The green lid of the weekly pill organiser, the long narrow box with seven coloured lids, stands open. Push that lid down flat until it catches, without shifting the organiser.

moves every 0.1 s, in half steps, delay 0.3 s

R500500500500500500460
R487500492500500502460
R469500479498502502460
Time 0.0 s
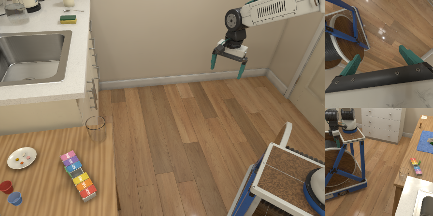C542 R570639459500600500417500555110

R448500467497504504500
R429502458497504506460
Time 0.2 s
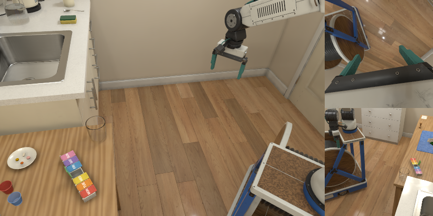C542 R570639459500600500417500555110

R418502450497504508460
R411502443495504507460
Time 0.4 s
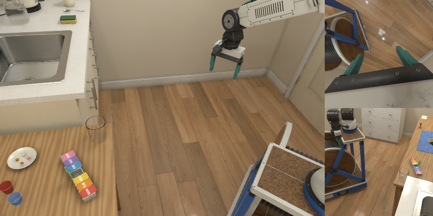C542 R563639455498600499417499556070

R407502441495506507470
R405504442497506508500
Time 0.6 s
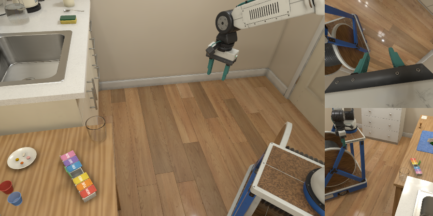C542 R557640451497600498418498557040

R407506443497504510500
R405508442495506509500
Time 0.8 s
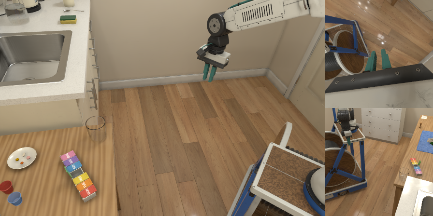C542 R546640445494600497419497559001

R407508443495506507500
R407510441497504508500
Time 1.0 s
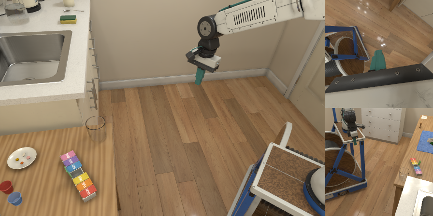C542 R536640439491600496421495561000

R407512443497506510500
R407514443497506510500
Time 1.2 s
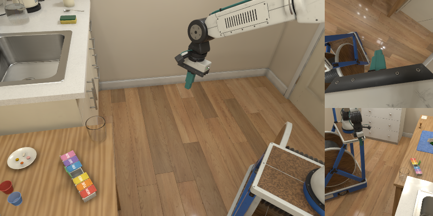C542 R523642431488599494422494563000

R407514445497504510500
R407516443497504510500
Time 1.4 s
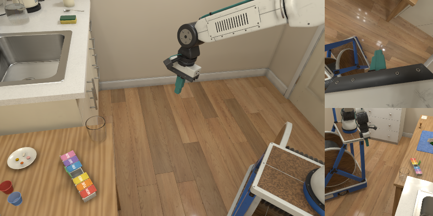C542 R515642426485599494423493564000

R407518445497506510500
R407518445497506510500
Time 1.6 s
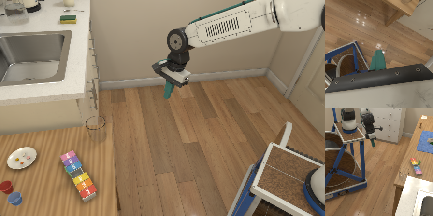C542 R505644419482598493425491566000

R409520445497506508500
R409520443497504508500
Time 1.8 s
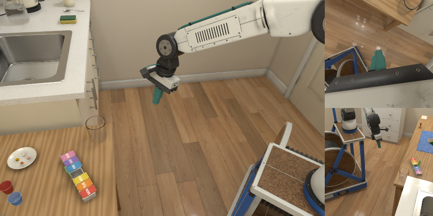C542 R494646413479597492427489567000

R409522445497504510500
R409524445497506510500
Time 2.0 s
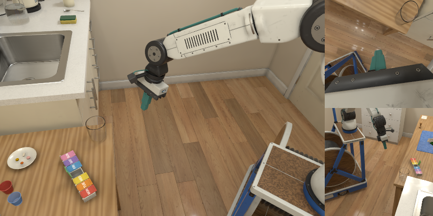C542 R484648407476597492429488569000

R409526445497506510500
R409526445497506510500
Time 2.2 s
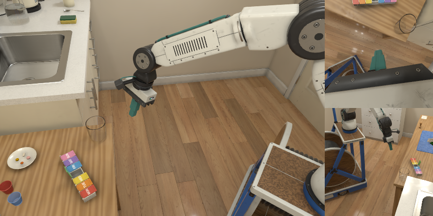C542 R473650401473596491430487570000

R411528445497506510500
R411530445499504510500
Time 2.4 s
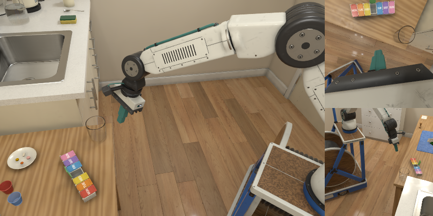C542 R463653395470595491432485572000

R411532445499504510500
R410532447499506510500
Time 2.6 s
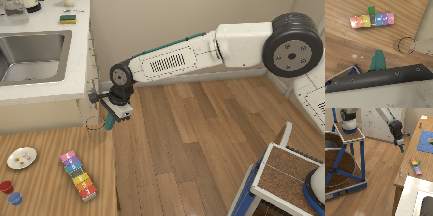C542 R453656388466594490435484574000

R418532452499506508500
R427528456497504508500
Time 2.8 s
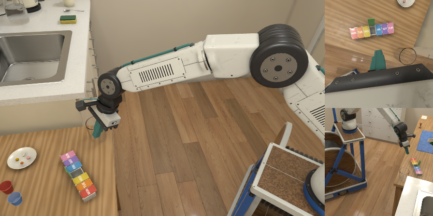C542 R443660382463592490436482575000

R442522466497502506500
R459516476499502504500
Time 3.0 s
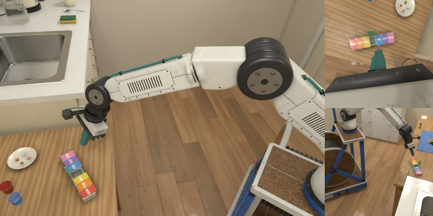C542 R433664376460591491439481577000

R476510487499502504500
R491504495
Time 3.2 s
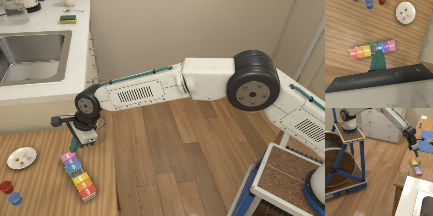C542 R425667372458590490440480578000

hold
hold
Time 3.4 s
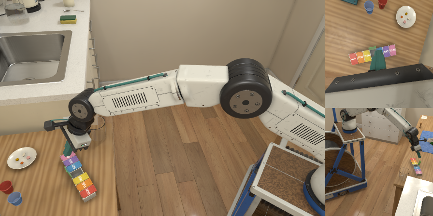C542 R421668369457590491441480578000

hold
hold
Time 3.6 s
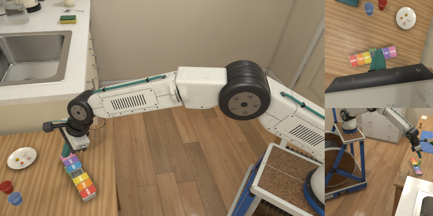C542 R421669369456589491441479578000

R487510480
R475522462
R474536458
R478542469
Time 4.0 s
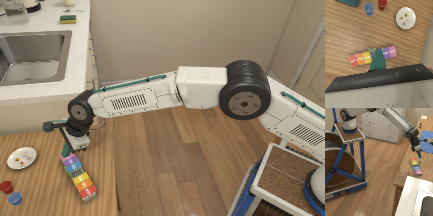C542 R421669369456589490441479578000

R486548482502498500500
R500544498
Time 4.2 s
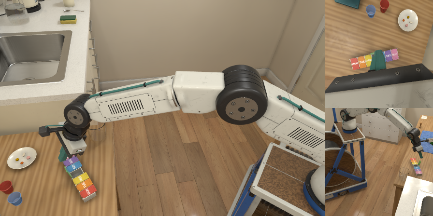C542 R418671365456589490441480578000

R517526510
R528508520
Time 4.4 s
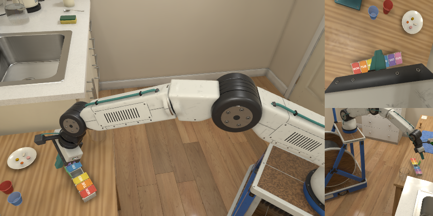C542 R415676361456589491441479578000

R533500527
R533506527
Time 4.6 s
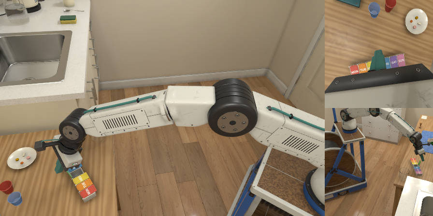C542 R415681361456590491440479577000

R531514522
R528520520
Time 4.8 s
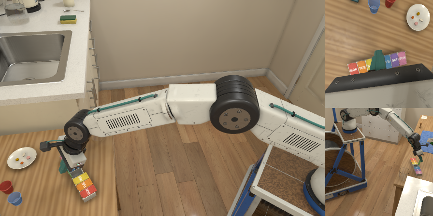C542 R419682364456589491441479578000

R522524517
R514526512
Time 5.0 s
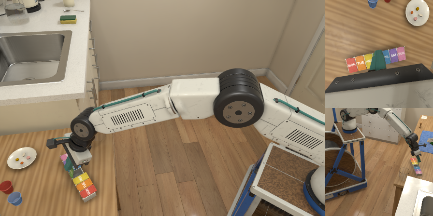C542 R423683367456589491441479578000

R507530505
R504530503
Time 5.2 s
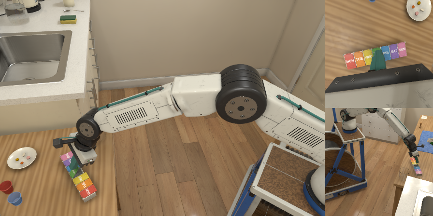C542 R425685368456589491440479577000

R500528500
R500526500
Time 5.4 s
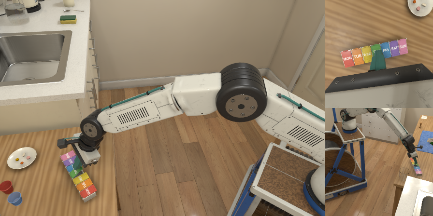C542 R427688370456589491441479578000

R500524498
hold
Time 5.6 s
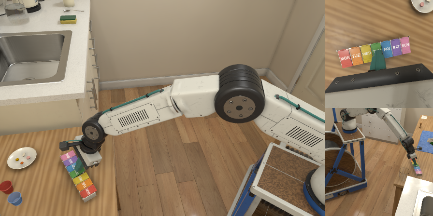C542 R427692370456589491440479577000

R500520498
hold
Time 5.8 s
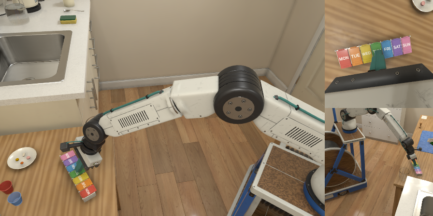C542 R427692370456589491441478578000

R500516498
R500498498
R504472501500500500540
R518442502500500500540
R531422506500500500540
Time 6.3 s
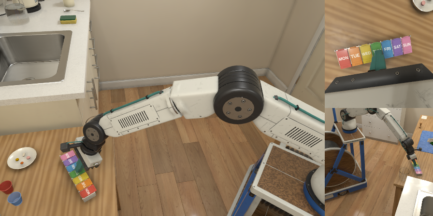C542 R427692370456589491441478578000

R537420507500500500540
R537424509500500500540
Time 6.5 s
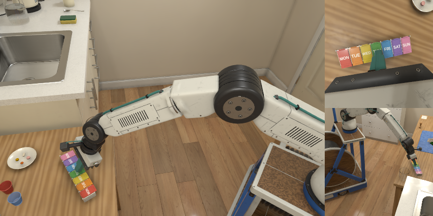C542 R427690370456589491441479578000

R529442508500500500540
R518462504500500498540
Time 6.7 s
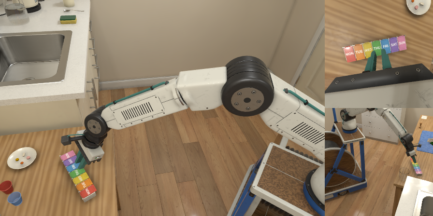C542 R431682371456589491441478578031

R508484501
hold
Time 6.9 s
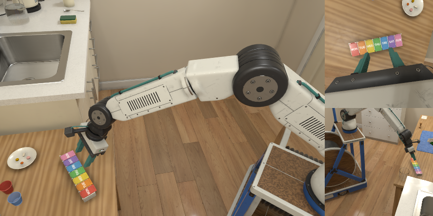C542 R435673372455589491441478578069

hold
hold
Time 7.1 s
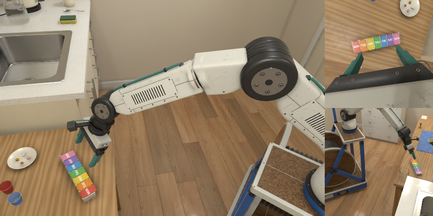C542 R437669372456589491441478578109

hold
hold
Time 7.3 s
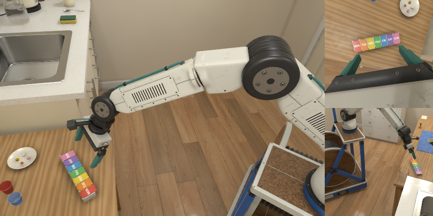C542 R437668372456589491441479577109

hold
hold
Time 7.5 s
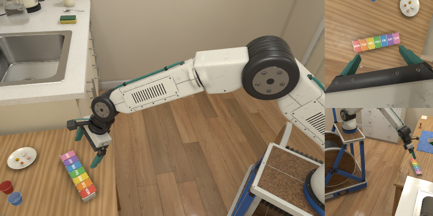C542 R437668372456589491441479578109

hold
hold
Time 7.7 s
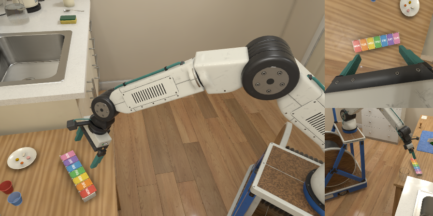C542 R437668372456589491441479578109

hold
hold
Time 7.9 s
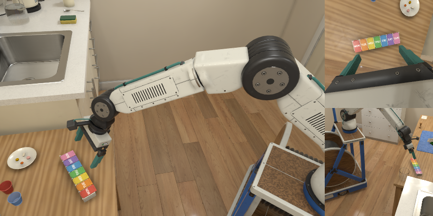C542 R437668372456589491441479578109

hold
hold
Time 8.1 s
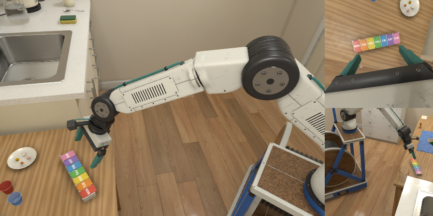C542 R437668372456589491441479578109

done
